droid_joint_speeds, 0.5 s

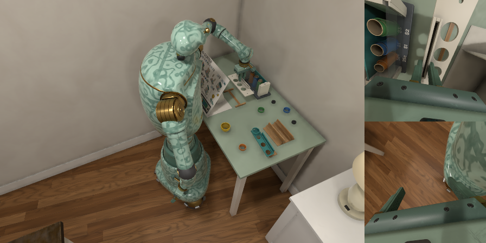R joints 24 26 -123 52 -122 31 -117, 22 -298 480, -41 -5 -91, 20 97 -15, 110. L joints 52 82 -70 113 99 -84 0, 357 428 877, -1 0 -100, -83 -55 1, 16. Torso joints 351. Base. Camera 308 -869 1956, -20 61 -77, 97 21 -8

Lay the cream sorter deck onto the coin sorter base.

[0.00, 0.00, 0.00, 0.00, 0.00, 0.00, 0.00, 0.00, 0.20, -0.08, 0.18, -0.52, 0.36, -0.34, -0.40, 0.92, 0.000, 0.000, 0.000, 0.000]
